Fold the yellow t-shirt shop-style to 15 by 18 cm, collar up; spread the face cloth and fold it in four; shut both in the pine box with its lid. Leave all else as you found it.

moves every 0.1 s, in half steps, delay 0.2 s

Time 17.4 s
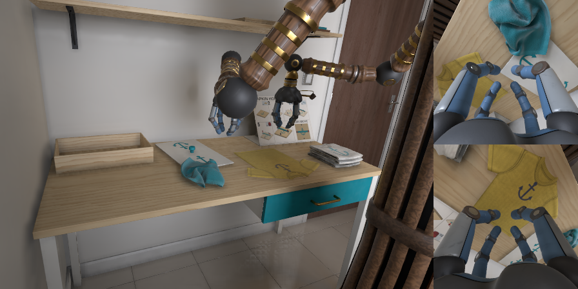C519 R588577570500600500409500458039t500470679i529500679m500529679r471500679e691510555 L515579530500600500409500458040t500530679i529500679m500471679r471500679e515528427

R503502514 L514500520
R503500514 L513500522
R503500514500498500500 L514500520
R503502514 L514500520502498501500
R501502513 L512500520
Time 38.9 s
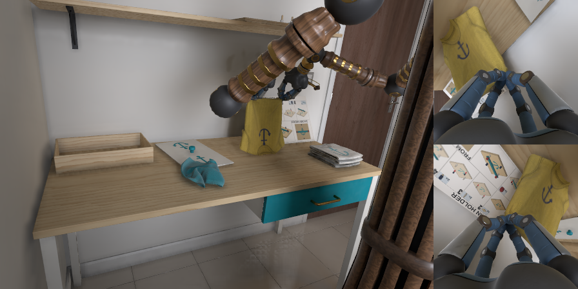C519 R592548610474577558409500459000t500491679i511499679m499511679r491501679e711522566 L547548590474577558409500459001t500510680i509500677m502489678r487498680e510538473

R497472507507500503500e501486509 L498472506507500503500
R498478506506500502500 L498478506507500503500
R497486501504500501500 L497484501
R498490499504500501500 L498490499504500501500
R501494498
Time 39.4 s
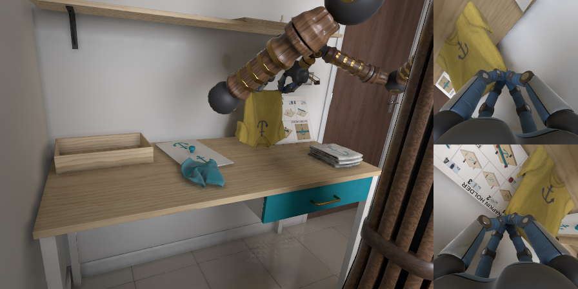C519 R591539614471572563409500459000t500491679i511499679m499511679r491501679e711518567 L546539593471571564409500459001t500510680i509500677m502489678r488498680e509536475

hold
hold
hold
hold
hold
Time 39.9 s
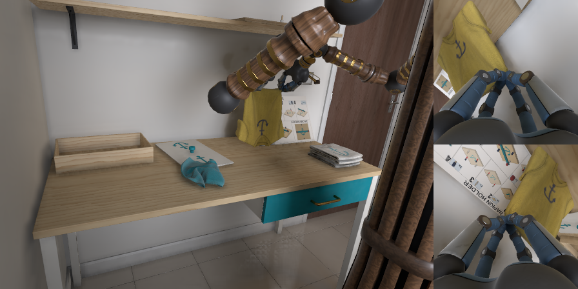C519 R591538614471571564409500459000t500491679i511499679m499511679r491501679e711518567 L546538593471570565409500459001t500510680i509500677m502489678r488498680e508536475

L500498496
hold
hold
hold
hold
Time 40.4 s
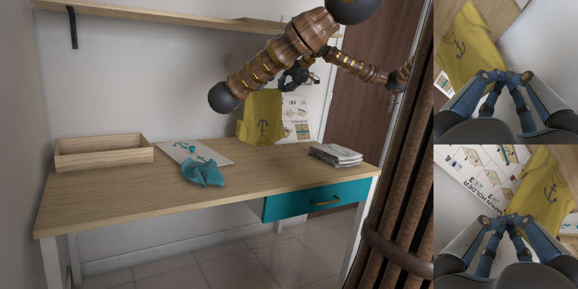C519 R591538614471571564409500459000t500491679i511499679m499511679r491501679e711518567 L546538593471570565409500459001t500510680i509500677m502489678r488498680e508536475

hold
hold
hold
hold
hold
hold
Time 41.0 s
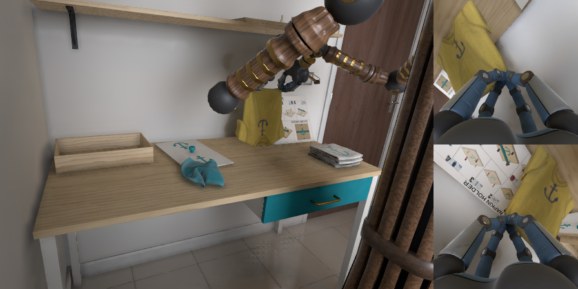C519 R591538614471571564409500459000t500491679i511499679m499511679r491501679e711518567 L546538593471570565409500459001t500510680i509500677m502490678r488498680e508536475

hold
hold
hold
hold
hold
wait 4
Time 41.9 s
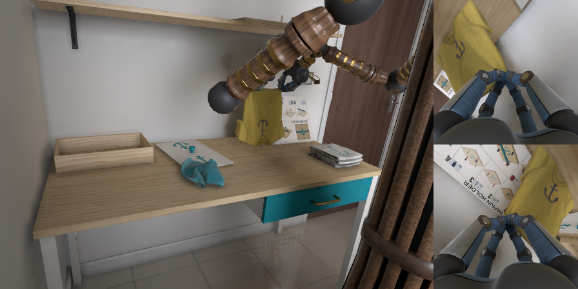C519 R591538614471571564409500459000t500491679i511499679m499511679r491501679e711518567 L546538593471570565409500459001t500510680i509500677m502490678r488498680e508536475

hold
hold
hold
hold
hold
hold
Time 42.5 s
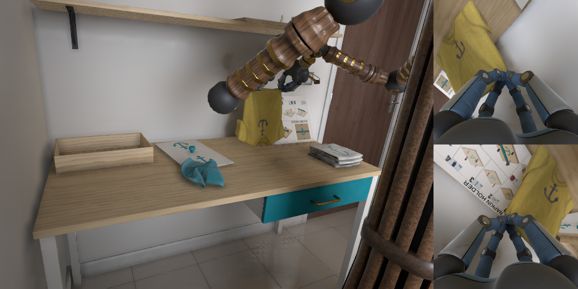C519 R591538614471571564409500459000t500491679i511499679m499511679r491501679e711518567 L546538593471570565409500459001t500510680i509500677m502490678r488498680e508536475

hold
Re491512494
Re483536483
Re478552474
Re473554470
R499498497e471550469
Re471548469
Re469548469
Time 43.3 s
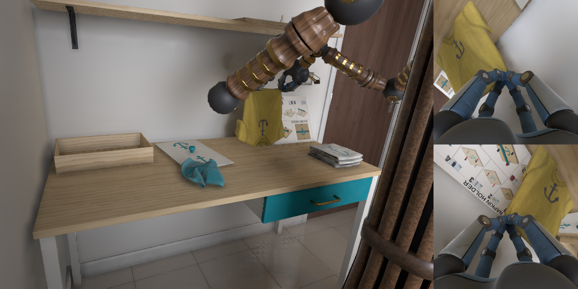C519 R591538614470571564409499459000t500491679i511499679m499511679r491501679e708528562 L546538593471570565409500459001t500510680i509500677m502490678r488498680e508536475

Re469546469
Re467542468
Re467538470
Re467536470
Re465534469
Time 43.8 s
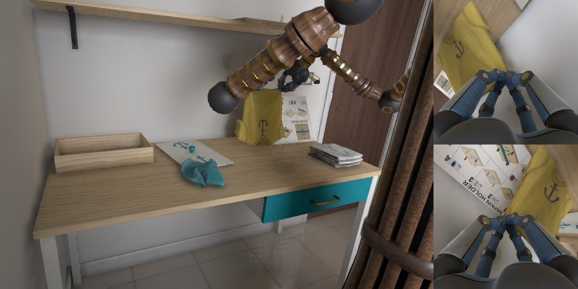C519 R591538614470571564409499459000t500491679i511499679m499511679r491501679e700541553 L546538593471570565409500459001t500510680i509500677m502490678r488498680e508536475

Re465532469
Re467530470
Re467526470
Re467524470
Re466522472
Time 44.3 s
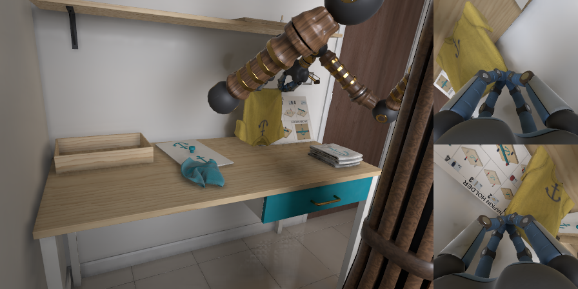C519 R591538614470571564409499459000t500491679i511499679m499511679r491501679e692550544 L546538593471570565409500459001t500510680i509500677m502490678r488498680e508536475

Re467522474
Re467518474
Re467516474
Re469514475
Re471514476
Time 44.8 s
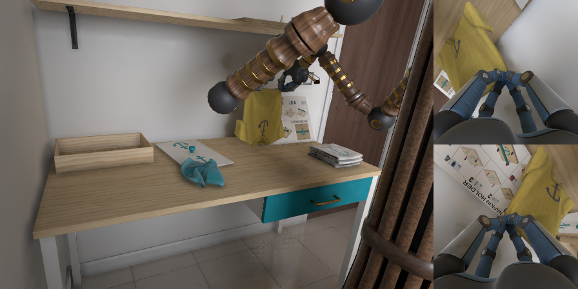C519 R591538614470571564409499459000t500491679i511499679m499511679r491501679e683557536 L546538593471570565409500459001t500510680i509500677m502490678r488498680e508536475

Re472512478
Re472510478
Re471508480
Re473508481
Re473508481
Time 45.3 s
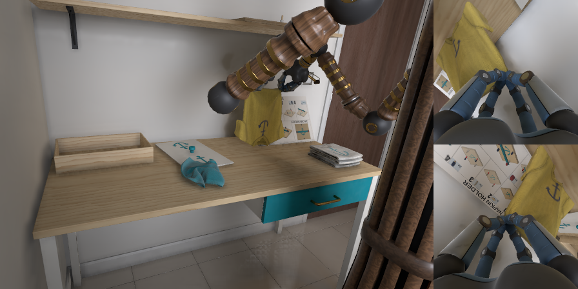C519 R591538614470571564409499459000t500491679i511499679m499511679r491501679e675561529 L546538593471570565409500459001t500510680i509500677m502490678r488498680e508536475

hold
R501500496 L501500496
R504502495 L502504494
R504506495 L502506494
R505508493 L503508493497500501500
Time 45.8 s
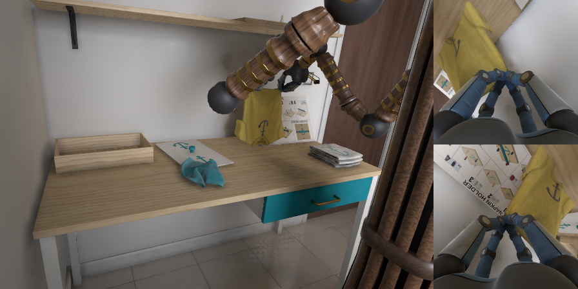C519 R591538614471571564409499459000t500491679i511499679m499511679r491501679e670563524 L546538593471570565409501459001t500510680i509500677m502490678r488498680e508536475

R506510491501500498500 L503510493
R506512491 L504512491
R506514490498500499500 L503516488
R508518486 L503518486498498499500
R510520485 L506520485
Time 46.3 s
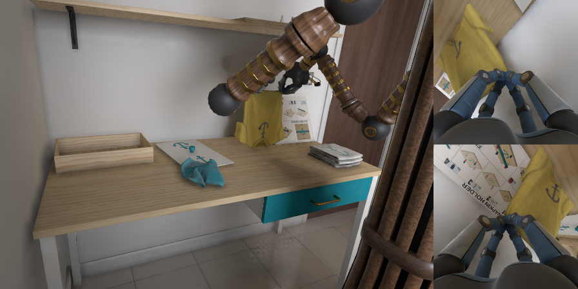C519 R592541612471571564409500459000t500491679i511499679m499511679r491501679e671564521 L546541591471571564409500459001t500510680i509500677m502490678r488498680e509538473

R510524485498498499500 L507522483498500499500
R511524483 L508524480
R511526478498500499500 L509526478498500499500r541502468
R512526475 L509528476
R513528473499500497500 L511528472498500499500
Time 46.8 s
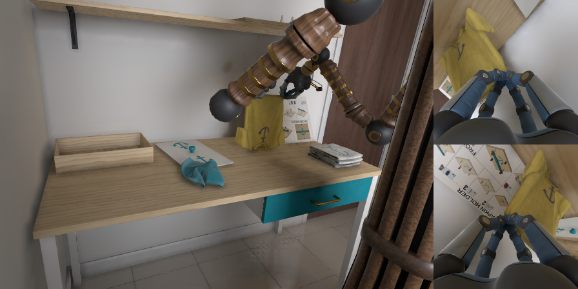C519 R594548609471572563409500458000t500491679i511499679m499511679r491501679e673567515 L547548587471572563409500458001t500510680i509500677m502489678r488498680e511542469

R515530472 L512530470e504514478
R516532470498500499500 L514532469497498501500
R517532468 L513530466496500500500
R518530466498502499500 L516530465496500499500
R518530466496502499500 L514530465
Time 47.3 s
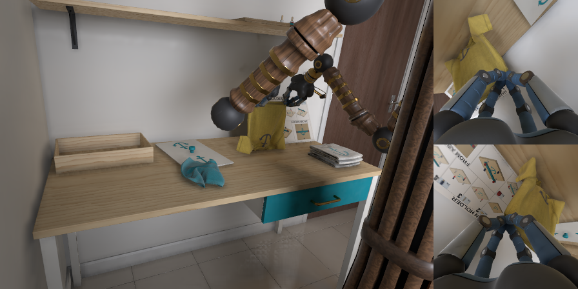C519 R597556601471573562409500458000t500491679i511499679m499511679r491501679e676572503 L550556580471573562409500458001t500510680i509500677m502489678r488498680e512547462

R516528465 L514530465498500499500
R518528466499500497500 L516528465
R518530466499500497500 L516530465496500499500
R516530465498500499500 L514530465
R516530465498500499500 L515528463
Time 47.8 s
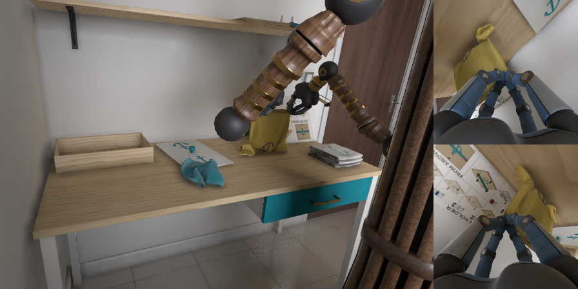C519 R602565592473575561409500458000t500491679i511499679m499511679r491501679e678575489 L555565571472575561409500459001t500510680i509500677m502489678r488498680e516553453

R518530466 L516530463496498500500
R518530466498500499500 L516530465
R518530466496500499500 L515530467496500499500
R518530466 L515530467
R515530467499502497500 L515532467
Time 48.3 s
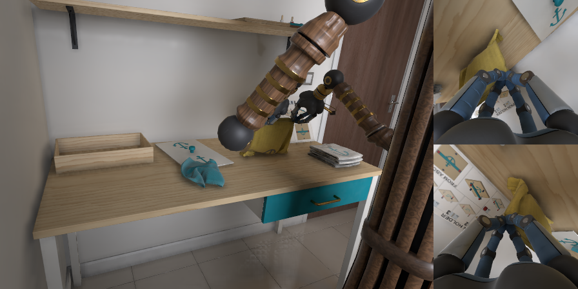C519 R606574583473576559409500458000t500491679i511499679m499511679r491501679e680576473 L559574561472576559409499458001t500510680i509500678m502489678r488498680e518558444

R515532467 L513532466496500499500
R514532469498500499500 L513532466
R516532470496500499500 L514532469496500499500
R516532470 L514532469
R516534470498500499500e514492458 L514532469496500500500
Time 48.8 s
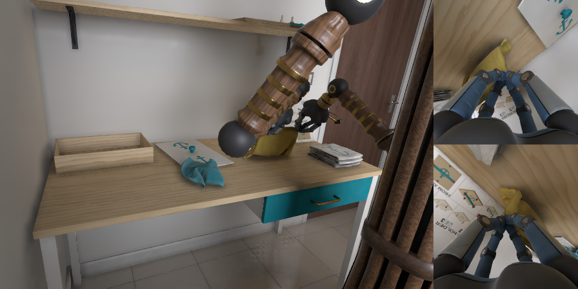C519 R610583574474577558409500458000t500491679i511499679m499511679r491501679e682576458 L563583552474578557409500458001t500510680i509500677m502489678r488498680e518559436

R515534467496500499500 L514532469
R517532468 L515534467496500499500
R516532470e524492466 L515534467
R514532469498500499500e528492472 L514532469496498499500
R517532468496500499500e525492473 L514530469
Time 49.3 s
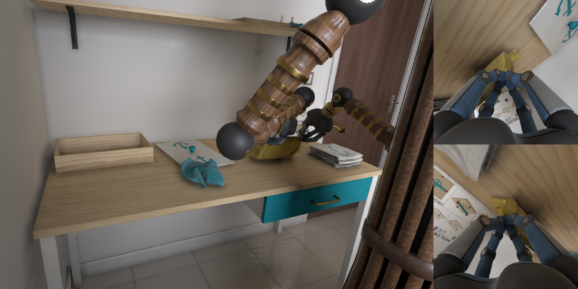C519 R614592566475579555409500458000t500491679i511499679m499511679r491501679e685573445 L567592544474579555409499458001t500510680i509500677m502489678r488498680e517559430

R517532468e529492475 L515530467496500499500
R515532467499500497500e527490474 L515532467
R517530468497500497500e521488469 L515530467496500499500
R517530468e515486467 L515528467
R515528467498500499500 L515528467496500499500
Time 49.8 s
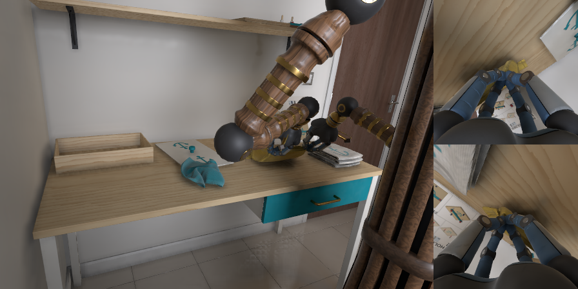C519 R618601557476581554409500458000t500491679i511499679m499511679r491501679e694571437 L571602535475581553409500458001t500510680i509500677m502489678r488498680e515558425

R518528466496500499500 L514528465
R518524466 L516526465496500499500
R517522468498500499500 L515522467
R516520470496500499500 L514520469496500499500e500502489
R515518472 L514518471496500499500e503502488
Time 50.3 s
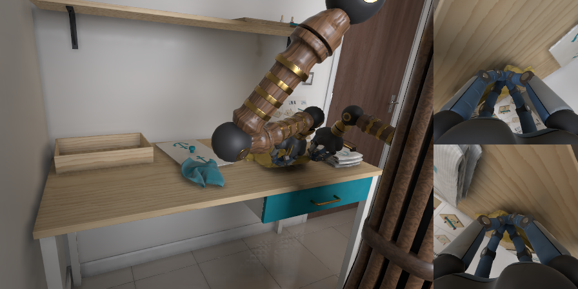C519 R622609548477582552409500458000t500491679i511499679m499511679r491501679e698566428 L575610526476582552409500458001t500510680i509500677m502489678r488498680e513557422

R513516473498500499500 L512516475496500499500
R511516477498500499500 L511514477
R511514478 L511512478497500501500
R510510480498502499500 L510510480496500500500
R511508483 L509508482
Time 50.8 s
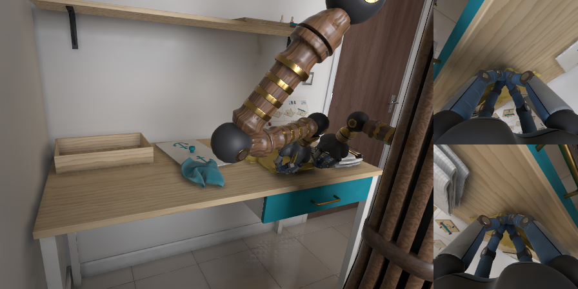C519 R626615541477584549409500458000t500491679i511499679m499511679r491501679e702563421 L578615519477584550409500458001t500510680i509500677m502489678r488498680e513557419

R508508484499500497500 L507508483
R507506488 L505506487
R506504490 L504504489498500499500
R505502493 L503502493
R504502495 L504502495
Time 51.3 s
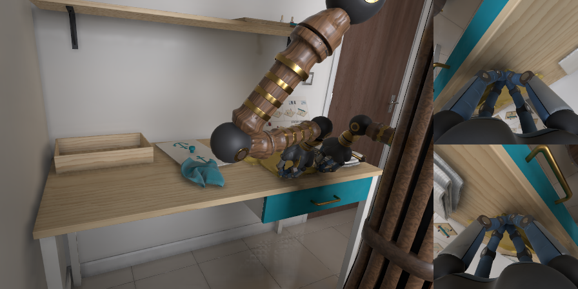C519 R628617537479585549409501458000t500491679i511499679m499511679r491501679e703561418 L580617514477585548409499458001t500510680i509500677m502489678r488498680e513556419

hold
hold
L501498498
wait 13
R503494497 L501494496
R504490495497500501500 L501490496
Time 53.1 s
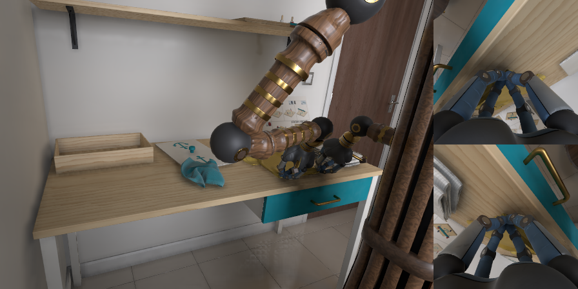C519 R628618536479585549409501458000t500491679i511499679m499511679r491501679e704560417 L580618514478585547409499458001t500510680i509500677m502489678r488498680e513556419

R504484495 L504484495
R504480495 L504480495e500502494
R505480493 L504478495e501502492
R504480495 L504478495502500501500
R504484495 L504484495
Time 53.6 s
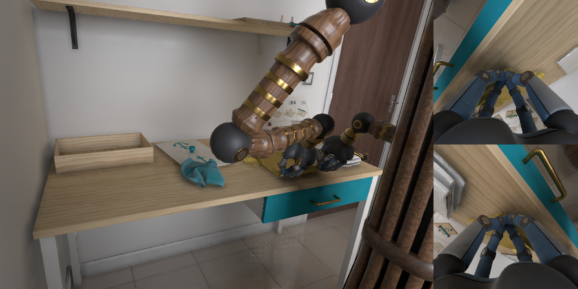C519 R629614535478585548409500458000t500491679i511499679m499511679r491501679e704560416 L581614513478585548409500458001t500510680i509500677m502489678r488498680e513556418

R503488497e496498494 L503488497
R501492498e496498494
Re499500497
hold
hold
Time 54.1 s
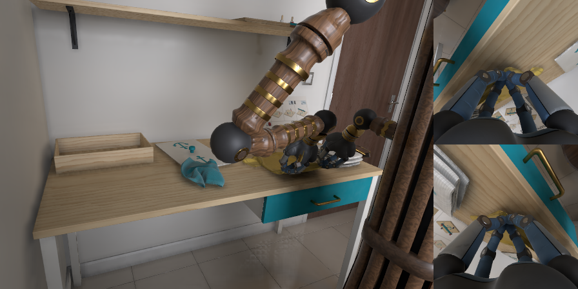C519 R629611534478585548409500458000t500491679i511499679m499511679r491501679e704559415 L581611512478585548409500458001t500510680i509500677m502489678r488498680e513556418

hold
hold
R504500500 L501498498
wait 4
Rt500522484i467501474m501468475r532499474 L501498498501500498500t500477483i471500477m498531476r535502473
R503498499t500502495i488501489m501489489r510499490 Lt500495493i491500491m498511490r514502488
R503496499t500486500i513501499m501511499r484499501 L503496499t500513499i513500500m498488499r490502497
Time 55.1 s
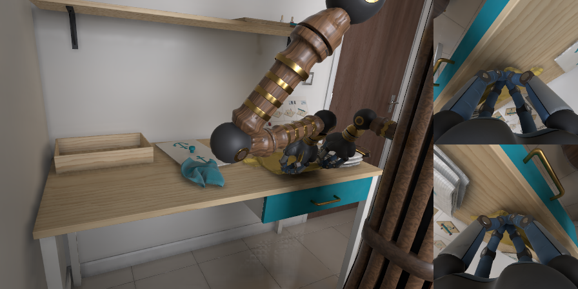C519 R629611534478585548409500458000t500491679i511499679m499511679r491501679e704559415 L581611512478585548409500458001t500510680i509500677m502489678r488498680e513556418

R503494499t500484501i519501500m501518501r478499501 L503496497t500516501i520499502m498481501r483502499
R501494498t500484502i521501502m501520503r481500502 L503494497498500499500t500518501m498479503r481501501
R501494496497500501500t500490501i512500502m500512502 L503494497m499487503r487501502
R501494496i504500501m500504501 L503494499498500499500t500504500m500496501r496500501
R501494496i499500500 L503494499
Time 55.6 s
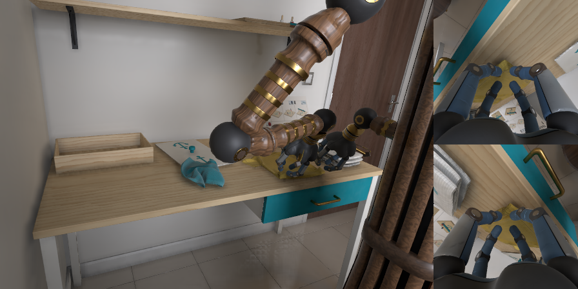C519 R629610534478585547409500458035t500474679i529500678m500529679r472500679e704559415 L582610512479585548409501458037t500528679i527500678m500471678r471500678e512556418

R501494498 L503492497498500499500
R503494499498498499500 Lm500501500
R503494497 L503494497498500499500
R501494496e511506511
Re511506511 L501496498
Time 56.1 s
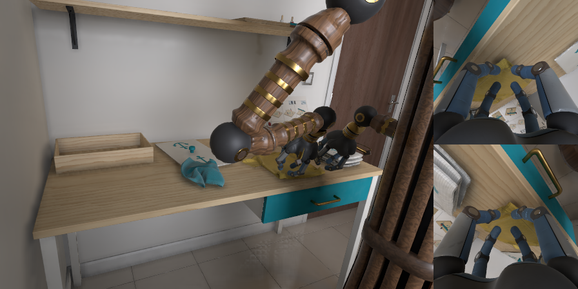C519 R629609534478586546409499458040t500470679i530500679m500530679r470500679e704560416 L582609512479586546409501459040t500530679i529500679m500470679r470500679e512556418

R503496499 L501496498
hold
hold
hold
hold
hold
